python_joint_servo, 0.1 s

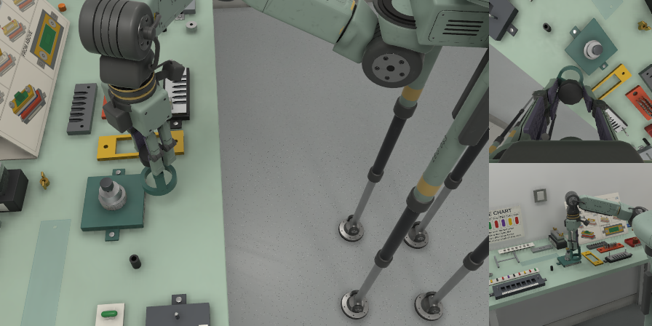R joints 16 108 -71 91 -71 108 -152, 649 269 152, 0 0 -100, 80 -61 0, 43. Torso joints 619. Base. Camera 469 709 759, 4 -58 -82, -100 -7 0
arm.servo_j([0.272, 1.876, -1.239, 1.580, -1.246, 1.888, -2.650])
arm.gripper.move(0.043)
torso.move(0.619)
base.move(0.000, 0.000, 0.000)

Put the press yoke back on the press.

arm.servo_j([0.196, 1.928, -1.263, 1.363, -1.268, 1.932, -2.688])
arm.gripper.move(0.033)
